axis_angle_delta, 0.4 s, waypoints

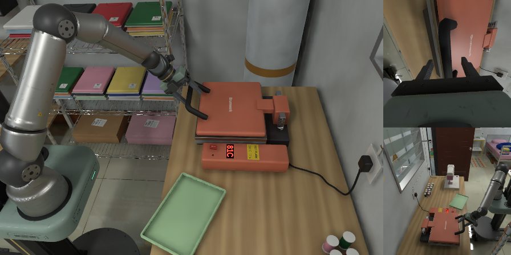R 453 450 920, 62 0 -79, 79 0 62, 70. Camera 593 -431 1644, -12 70 -71, 99 10 -7

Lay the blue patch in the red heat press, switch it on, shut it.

position: -1.1 0.0 1.5; rotation: -0.31 0.82 -0.49 0.1
